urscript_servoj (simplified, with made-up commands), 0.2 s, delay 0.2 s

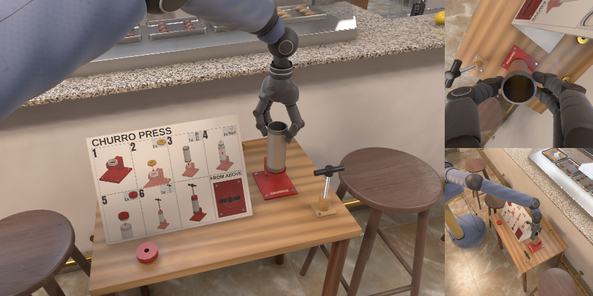R joints -10 117 -36 67 -55 42 49, 404 -1092 207, 0 1 -100, 91 41 1, 49, tips 0 -39 176, 15 34 178, -15 33 178. Torso joints 641. Base. Camera -351 -673 758, 78 -25 -57, -34 -94 -5
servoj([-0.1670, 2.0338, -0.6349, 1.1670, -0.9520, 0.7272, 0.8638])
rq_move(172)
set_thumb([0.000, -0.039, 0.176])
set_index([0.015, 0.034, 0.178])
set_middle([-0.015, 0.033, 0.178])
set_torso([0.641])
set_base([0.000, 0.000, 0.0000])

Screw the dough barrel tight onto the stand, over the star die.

servoj([-0.0660, 1.9420, -0.5296, 1.1137, -1.1802, 0.5925, 1.5359])
rq_move(198)
set_thumb([0.000, -0.029, 0.174])
set_index([0.015, 0.022, 0.175])
set_middle([-0.015, 0.023, 0.176])
set_base([0.000, 0.000, -0.0001])
